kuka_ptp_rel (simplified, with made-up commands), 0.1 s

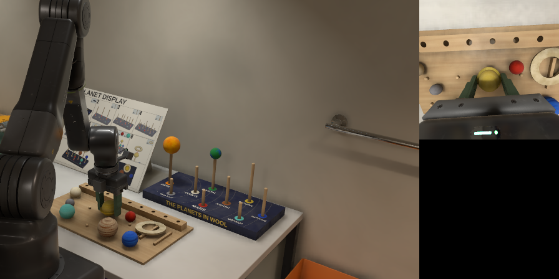R joints -29 55 100 -6 21 34, 493 155 36, 9 0 -100, 2 -100 0, 53. Torso joints 534. Base. Camera -483 -713 731, 82 46 -34, 51 -86 7

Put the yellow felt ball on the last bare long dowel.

PTP_REL {A1 1.12, A2 -1.18, A3 -0.71, A4 0.65, A5 1.85, A6 -1.79}
GRIP(51.8)
